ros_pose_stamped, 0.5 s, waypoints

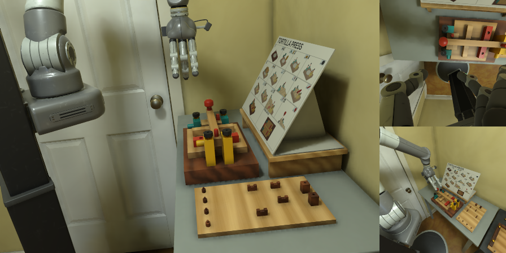R 466 -71 272, -1 0 -100, -56 -83 1, 70, tips 0 -48 176, 30 125 157, 0 46 178, -30 124 157. Base. Camera -100 -926 461, 51 78 -36, 81 -58 -11
pose: {position: {x: 0.4655, y: -0.0705, z: 0.2716}, orientation: {x: 0.956, y: -0.292, z: -0.007, w: 0.001}}
gripper: {position: 0.0698}
thumb: {thumb_x: 0.0000, thumb_y: -0.0476, thumb_z: 0.1762}
index: {index_x: 0.0303, index_y: 0.1247, index_z: 0.1569}
middle: {middle_x: 0.0000, middle_y: 0.0456, middle_z: 0.1782}
ring: {ring_x: -0.0303, ring_y: 0.1242, ring_z: 0.1572}
base: {forward: 0.0000, left: 0.0000, turn_left: 0.000}

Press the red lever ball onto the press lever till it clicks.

finished: true
